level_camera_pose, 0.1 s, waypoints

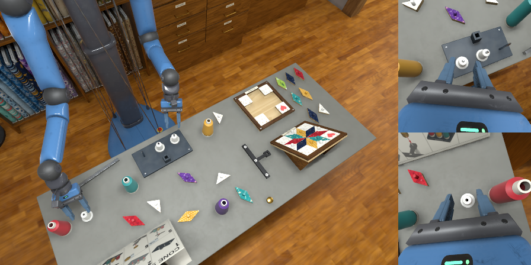R -473 1037 182, 27 81 -52, -88 0 -47, 54. L -111 997 574, 2 79 -61, -100 0 -4, 44. Base. Camera 2005, 1 88 47, 100 -1 0
R382759295527581448412500453054 L472749393502579439400500496044 B500500500

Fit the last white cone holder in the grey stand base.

R382759296527581448412500453054 L472749394502580440400499495044
